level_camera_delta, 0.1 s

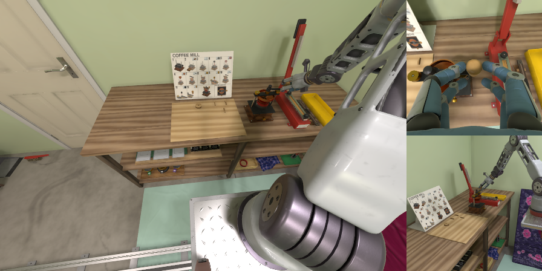R 468 452 658, -4 75 66, 100 0 5, 28, tips 19 -22 147, 18 22 147, -18 22 147, -18 -22 147. Base. Head -6 54. Camera 672, 0 81 58, 100 0 0

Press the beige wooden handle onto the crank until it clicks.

R500500500500500500482t500504499i500493498m500493498r500507498 E500500
